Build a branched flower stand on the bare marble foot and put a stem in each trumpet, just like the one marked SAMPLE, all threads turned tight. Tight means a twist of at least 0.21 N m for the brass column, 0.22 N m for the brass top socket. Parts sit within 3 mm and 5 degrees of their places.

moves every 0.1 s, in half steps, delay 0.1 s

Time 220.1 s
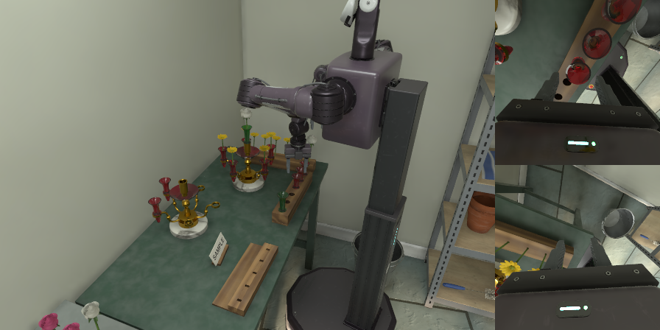C531 R584702682500600500600500508044e648599662 L546713592500600500600500500064e498606551

L500534496
L500538496
L501532497
L501518497
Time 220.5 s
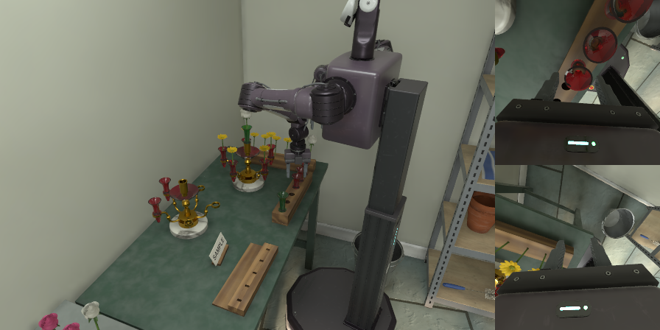C531 R584702682500600500600500508044e648599662 L547720592500600499600500500064e499611552

hold
hold
L500498496500500500480
hold
hold
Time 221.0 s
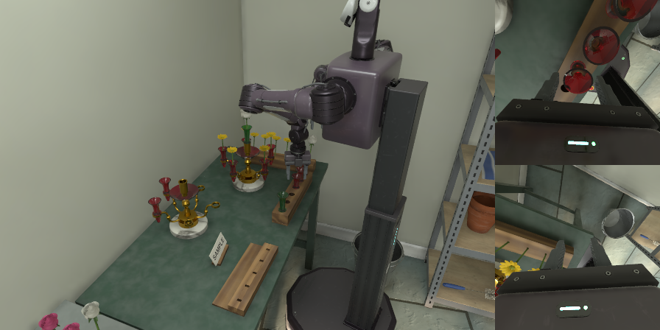C531 R584702682500600500600500508044e648599662 L547721591500600499600500500058e499611552

L499500498
hold
hold
L499496498
L499478498
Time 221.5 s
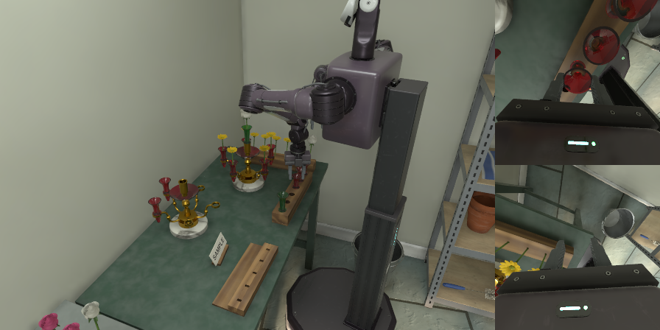C531 R584702682500600500600500508044e647599663 L546721591500600499600500500046e499611552

L501458497
L501448497
L498446494
L484452485
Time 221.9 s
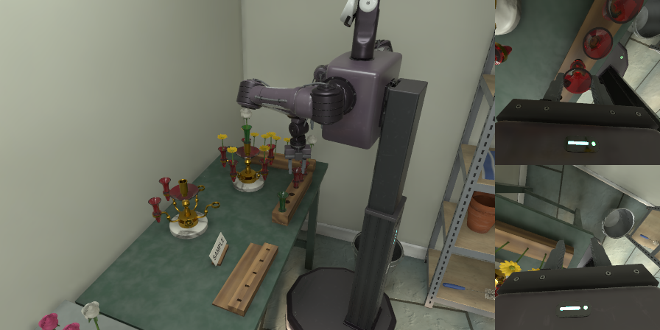C531 R584702682500600500600500508044e648599662 L546711591500600500600500500046e497605550

L463460471
L441472456
L426478444
L419480438e455464419
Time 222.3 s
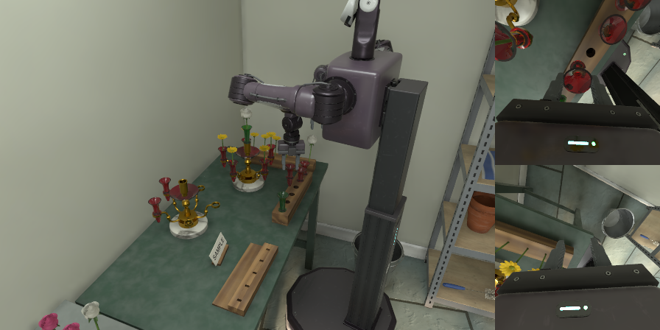C531 R584702682500600500600500508044e647599662 L534704583500600500600500500046e488598538

L417480439
L420480440
L422482440
L420482440
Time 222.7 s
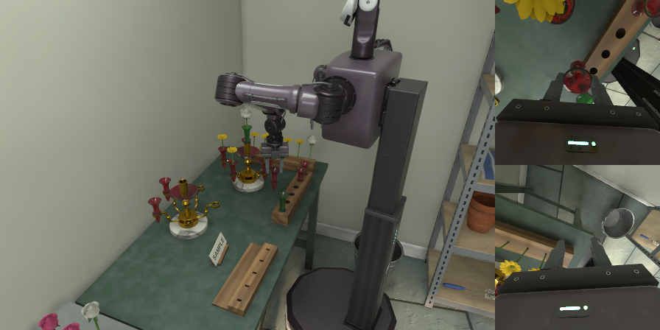C531 R584702682500600500600500508044e647599663 L516700570500600500600500500046e480591518

L417480439
L417480439
L420480440e501498406
L419480438
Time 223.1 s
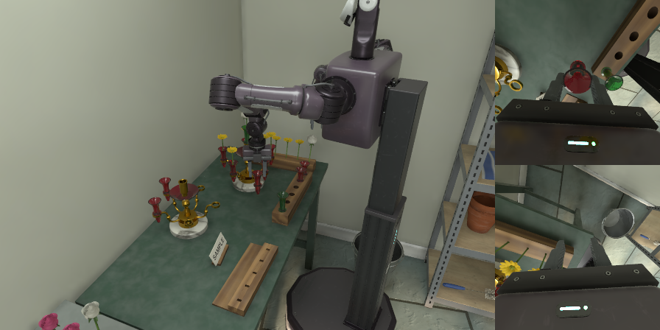C531 R584702682500600500600500508044e647599663 L500696558500600500600500500046e479588501

L419480438e512508417
L418480441e514512424
L418482441
L418480441
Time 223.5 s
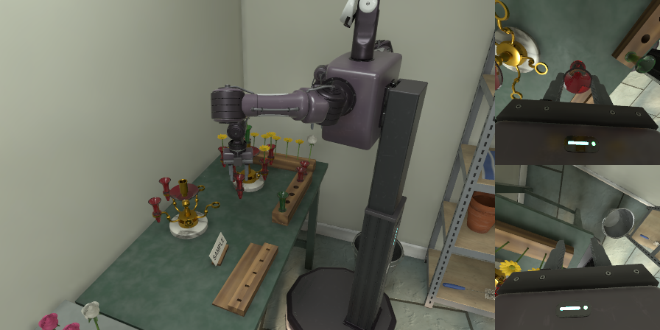C531 R584702682500600500600500508044e648600662 L479691544500600500600500500046e483590477

L419480438
L419482438
L417486439
L418486441
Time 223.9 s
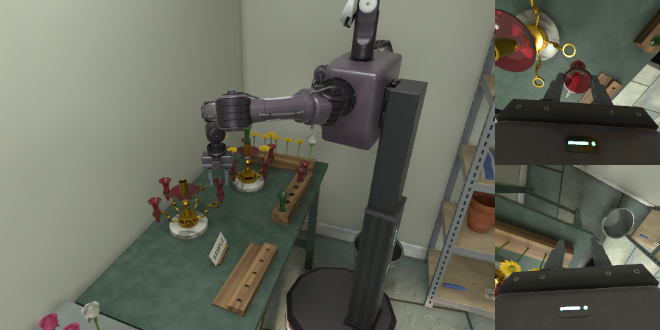C531 R584702682500600500600500508044e648600662 L460688530500600500600500500046e487590468

L418486441e505490492
L418486441
L423486441
L439498450
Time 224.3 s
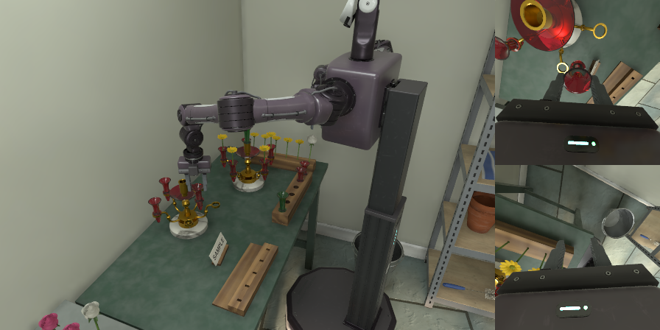C531 R584702682500600500600500508044e648600662 L442685518500600500600500500046e488589466

L455512466
L476522481
L491526493
L499516498
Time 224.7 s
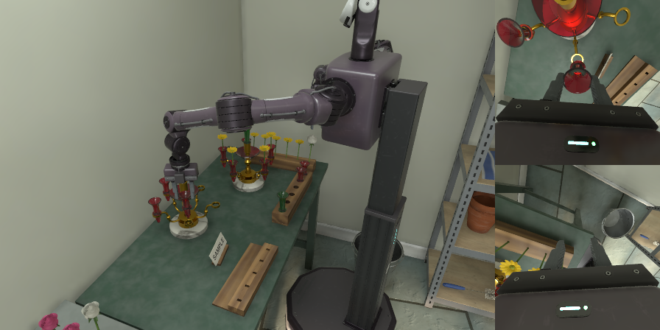C531 R584702682500600500600500508044e648600662 L435689513500600500600500500046e487590467

hold
hold
hold
hold
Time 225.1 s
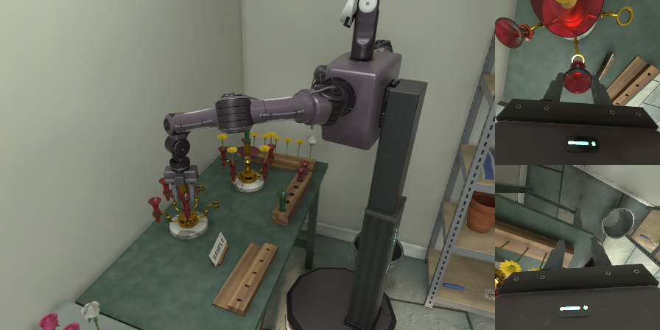C531 R584702682500600500600500508044e648600662 L435690513500600500600500500046e486591468

hold
hold
L504500500
hold
L502498499
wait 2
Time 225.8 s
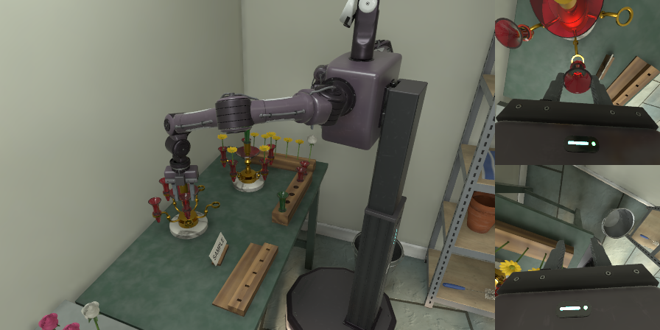C531 R584702682500600500600500508044e648600662 L435690513500600500600500500046e486591468

L503510497
L503524497e495522504
L503532497e495528504
L502534495
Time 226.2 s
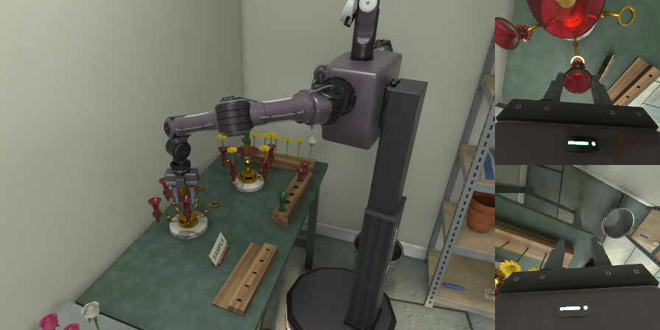C531 R584702682500600500600500508044e648599662 L435695513500600500600500500046e486594468

L501536497
L500536500
L502530499
L504520499
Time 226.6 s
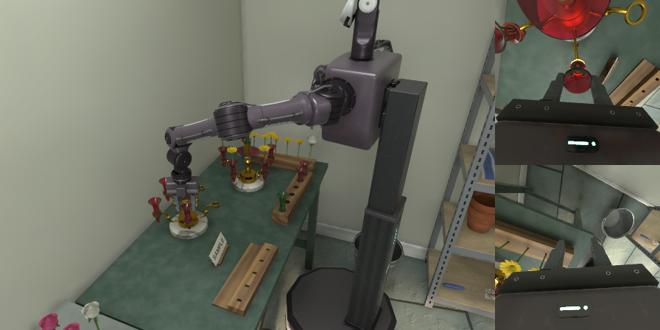C531 R584702682500600500600500508044e648600662 L435703513500600499600500500046e485597470

L502510499
hold
hold
hold
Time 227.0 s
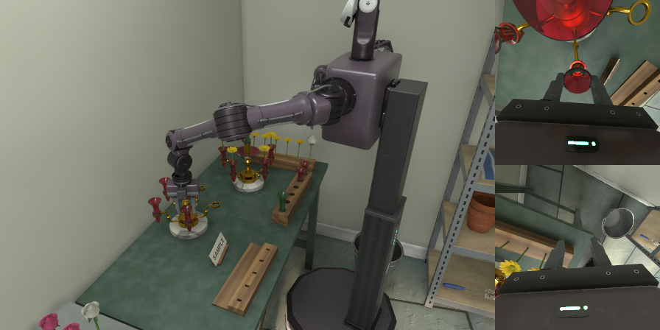C531 R584702682500600500600500508044e648600662 L435704513500600500600500500046e485598471

L503500497500500500514
hold
hold
hold
L502500499
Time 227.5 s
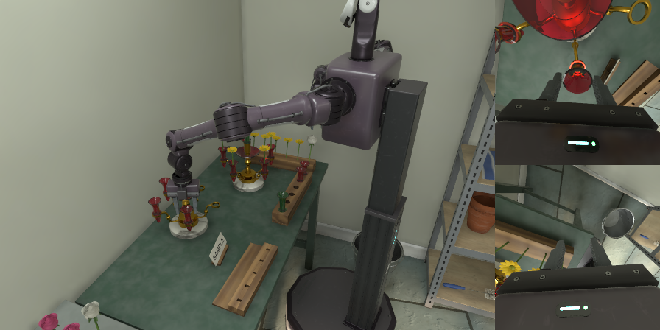C531 R584702682500600500600500508044e648600662 L435704512500600500600500500060e485598470

hold
L502494499
L502476499
L507456502
L529456519502504499503
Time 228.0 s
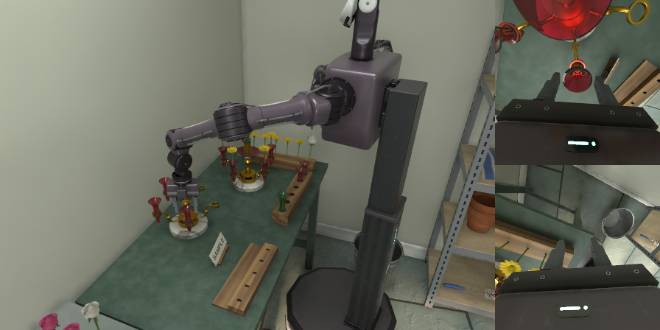C531 R584702682500600500600500508044e648600662 L435701513500600500600500500060e486596469

L553464540504506499500
L569472553504508499500
L578480560506510498500
L582482565506510498500e498492505
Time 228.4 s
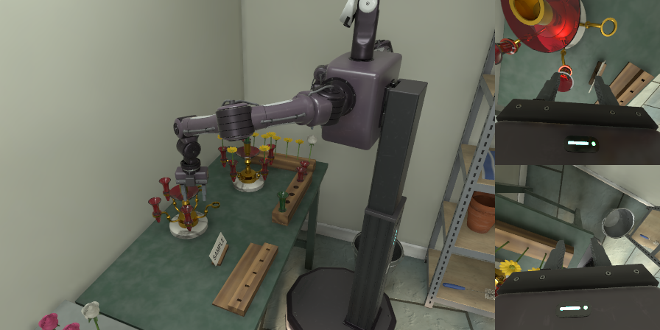C531 R584702682500600500600500508044e648600662 L447694522500600502600500494063e487595465

L583482563506510498500e495490510
L583482563506510498500
L581484563505510496500
L581484563505512496500
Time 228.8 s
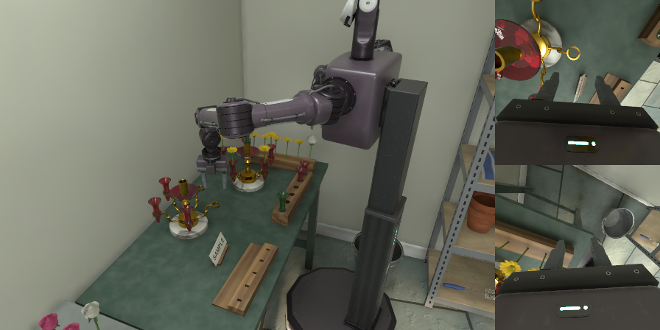C531 R584702682500600500600500508044e648599662 L466690537502600506599499487063e486593468

L583482563506512498500
L583482563506510498500e484490542
L583482563506510498500
L583482561506510498500
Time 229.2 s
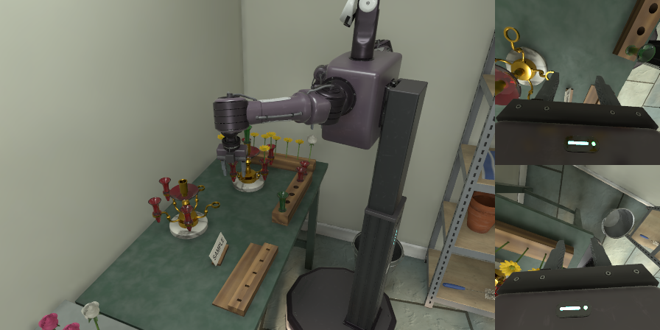C531 R584702682500600500600500508044e648600662 L484686551504599509598498478063e483591477

L581482562506510498500
L581482562506510498500
L583482561506510498500e488490571
L583484561506510498500e491490578
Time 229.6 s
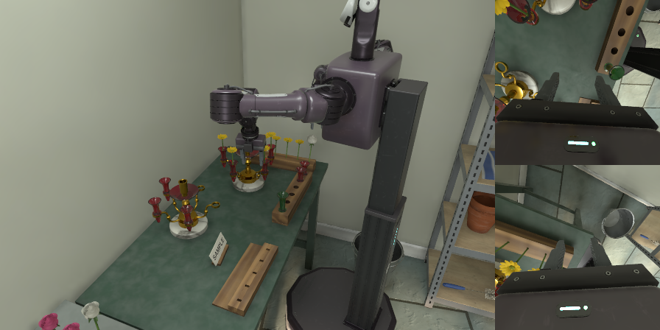C531 R584702682500600500600500508044e648600662 L500683564506599512596498472063e480591487

L581482563506510498500e494494581
L581482562506510498500e503494587
L580486560506512498500
L580496560506512498500
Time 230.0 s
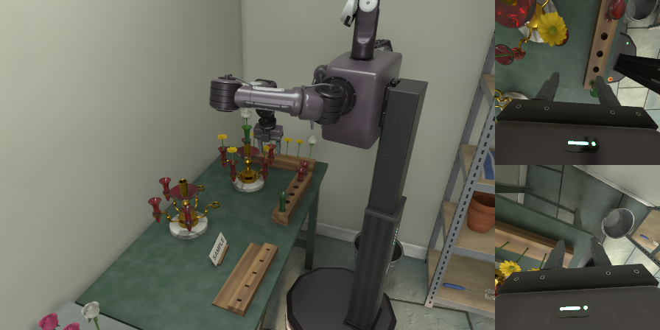C531 R584702682500600500600500508044e648600662 L520679580508598516593498463063e480589510

L577516557506510498500
L570542551506508498500
L562560547506508498500
L559568544506508500500
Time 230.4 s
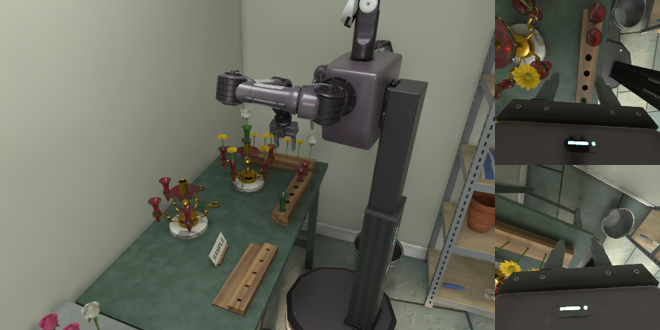C531 R584702683500600500600500508044e648600662 L537685593511598518590498456063e484596529

L559570542506506500500
L556570541504506500500
L550566537504506500500
L535556525504504500500
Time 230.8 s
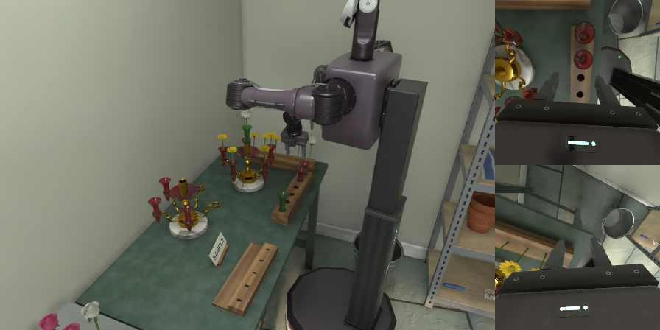C531 R584702682500600500600500508044e648600662 L549701603512597521587499451063e492607543

L519546512
L508540504502502499500
L502532499
L500518496
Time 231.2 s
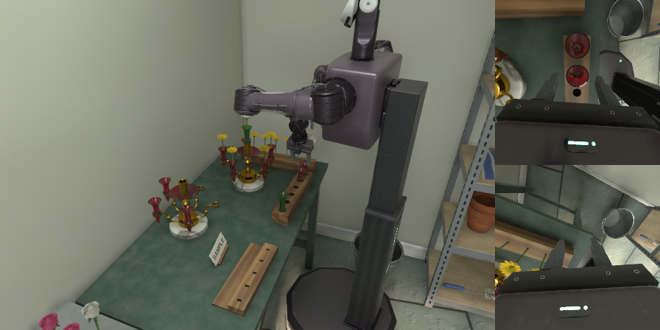C531 R584702682500600500600500508044e648600662 L554711607513597522586500450063e495613546

L501504497
hold
hold
hold
hold
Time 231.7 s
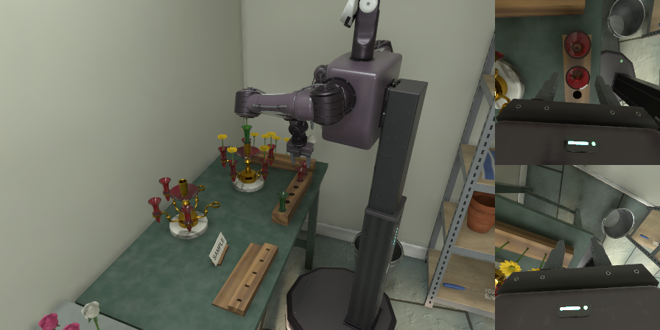C531 R584702682500600500600500508044e648600662 L554713607513597522586500450063e495613546

L499498496
hold
L500500496
L500500496
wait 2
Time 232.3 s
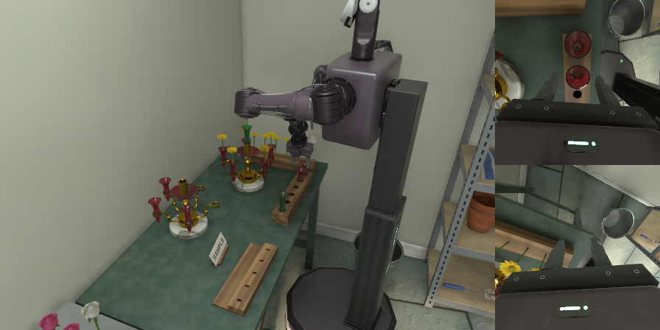C531 R584702682500600500600500508044e648600662 L553713606513597522586500450063e495613545

L501516497
L501534497
L502538495
L501532497
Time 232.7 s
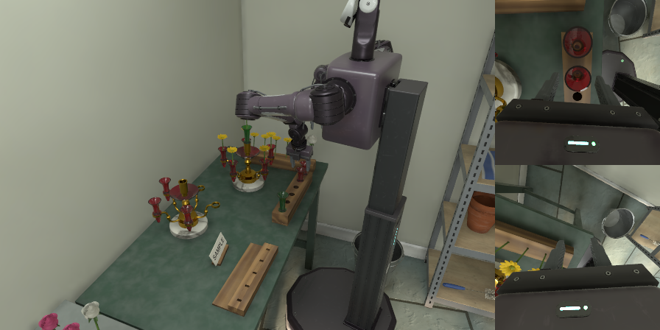C531 R584702682500600500600500508044e648600662 L554718606513597522586500450063e495615546

L499518496
hold
hold
L501498497500500500480
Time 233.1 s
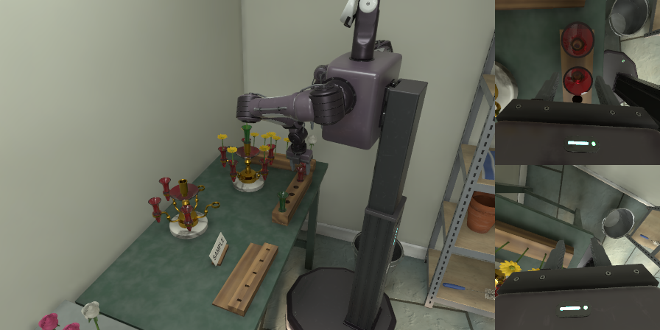C531 R584702682500600500600500508044e648600662 L554721606513597522586500450063e496618546

hold
hold
hold
hold
hold
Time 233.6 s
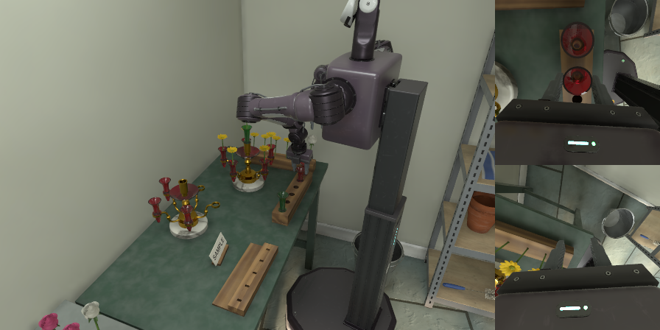C531 R584702682500600500600500508044e648600662 L554721606513597522586500450049e496618546

L501496497
L501478497
L499456498
L499446498
L498444494e491464499
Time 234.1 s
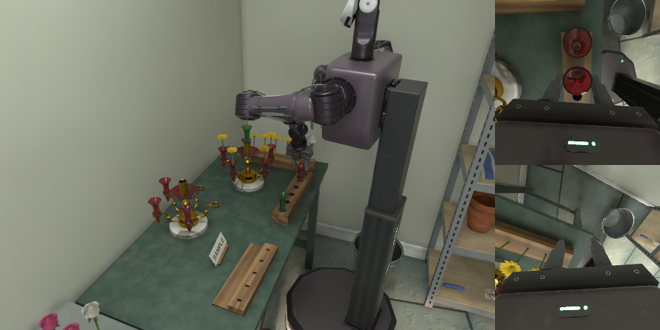C531 R584702682500600500600500508044e648600662 L553713606513597522586500450049e495614545

L486450480
L469460463
L451468444
L437472430
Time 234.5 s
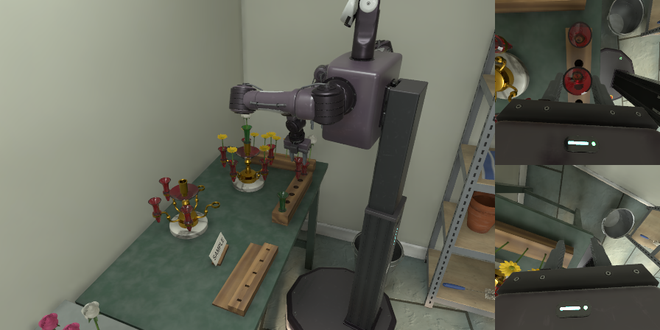C531 R585702683500600500600500508044e648600662 L549705601513597522586500450049e491608541

L431476423
L430478426
L426478434
L420480440
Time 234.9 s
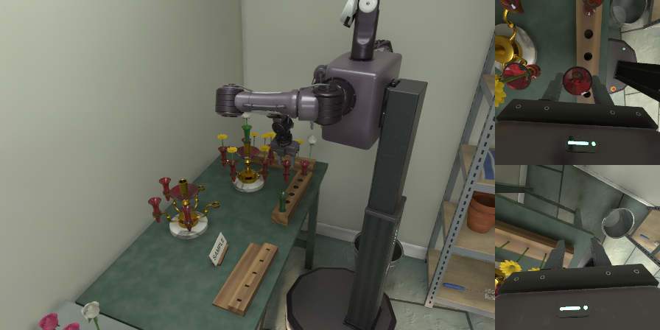C531 R584702682500600500600500508044e648600662 L531699583513597522586500450049e480600515

L414482447e490468410
L411482450
L408482453
L405484457
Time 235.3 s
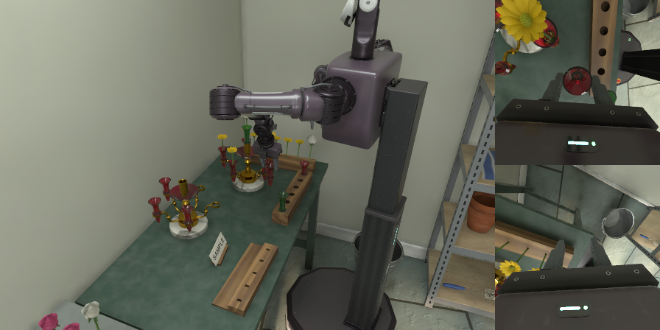C531 R584702682500600500600500508044e647599663 L511695572513597522586500450049e479594494

L404482466
L402482473
L401482481
L401482486
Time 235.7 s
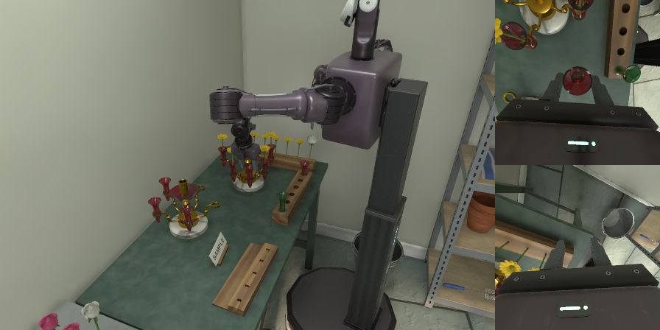C531 R584702682500600500600500508044e648599662 L489691567513597522586500450049e481591484

L398482491
L399482497e497488516
L400482506e495486532
L400482512e493490550
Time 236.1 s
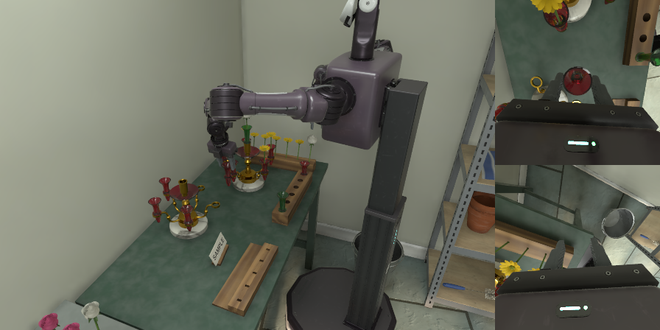C531 R584702682500600500600500508044e648599662 L469688566513597522586499450049e481589485

L401482516e493494560
L406484518e494496564
L422496514
L441510509
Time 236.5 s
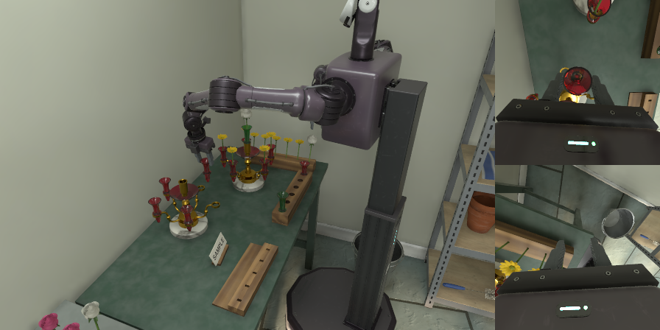C531 R584702682500600500600500508044e648600662 L445685570514597522586499450049e479588499

L467522504
L489526500
L500518496
hold
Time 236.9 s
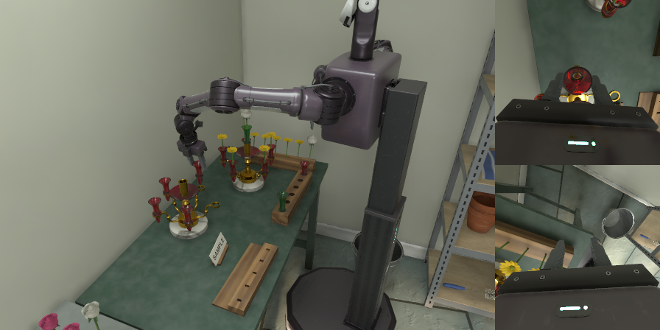C531 R584702682500600500600500508044e648600662 L441690571513597522586500450049e479591503

hold
hold
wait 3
L503500497
hold
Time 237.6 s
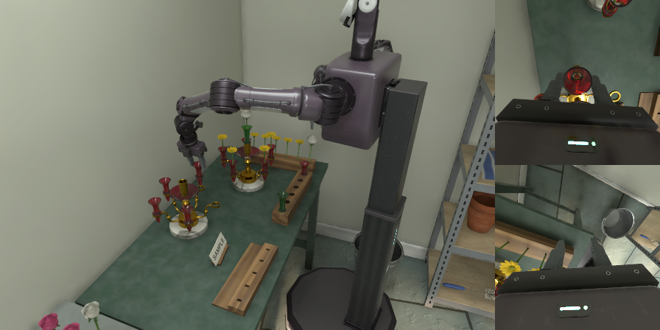C531 R584702682500600500600500508044e648600662 L441690571513597522586500450049e479591503

hold
L501498497
hold
L501504497
L502516495
L502528495
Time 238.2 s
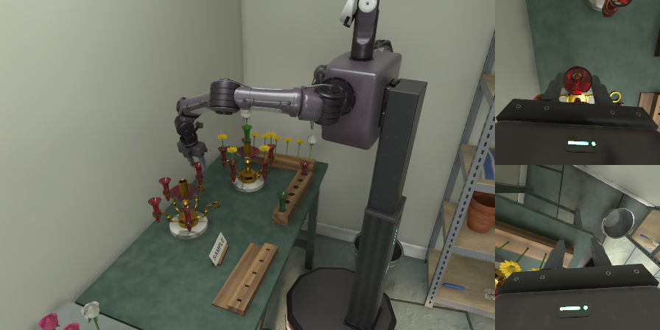C531 R584702682500600500600500508044e648600662 L441692571513597522586500450049e479592504

L502532495
L500536496
L500538496
L503534497
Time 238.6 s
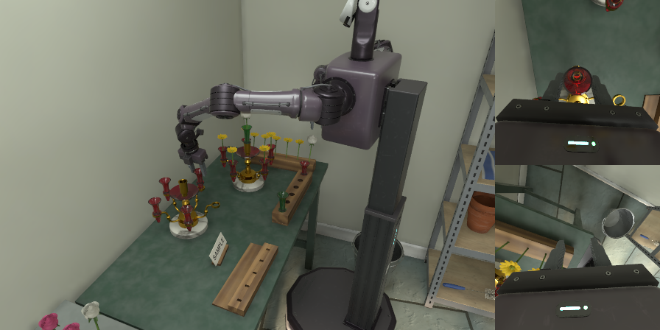C531 R584702682500600500600500508044e648600662 L441699571513597522586499450049e478595505

L501524497
L503514497
L501504497
hold
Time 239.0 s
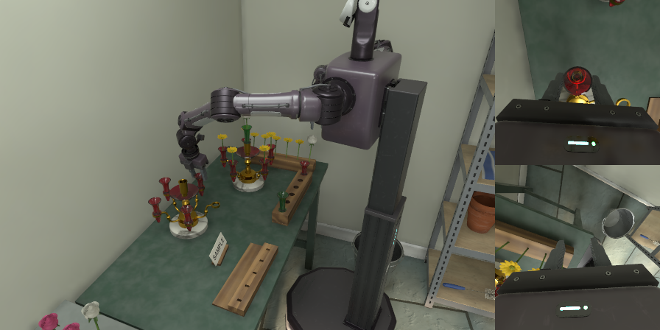C531 R584702682500600500600500508044e648600662 L441704571513597522586500450049e478599506

hold
hold
L501502497500500500511
hold
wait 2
